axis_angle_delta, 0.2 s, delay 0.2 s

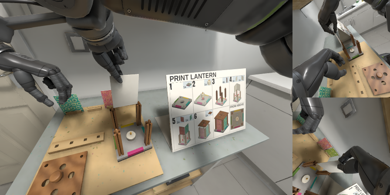R 501 14 271, 15 -32 -93, 97 21 8, 0, tips 14 41 125, 23 53 126, 5 54 125, -10 43 56, -22 42 51. L 487 200 212, -18 -14 -97, -24 97 -10, 16, tips 16 -31 125, 24 -62 126, 7 -63 126, -10 -40 66, -22 -39 60. Base. Head -10 21. Camera 215 -15 398, 80 -17 -58, -18 -98 5

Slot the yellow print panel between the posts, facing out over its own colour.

right position: 0.0 0.1 -0.7; thumb: 0.3 1.8 -0.7; index: -0.2 -1.1 -0.4; middle: 0.0 -0.8 -0.4; ring: 0.0 -0.1 0.1; little: 0.0 0.0 0.0
left position: 0.0 0.0 0.0; gripper: 1.7; thumb: 0.0 0.0 0.0; middle: 0.0 0.0 0.0; ring: 0.0 0.0 -0.1; little: 0.0 0.0 0.0
base: 0.0 0.0 0.0
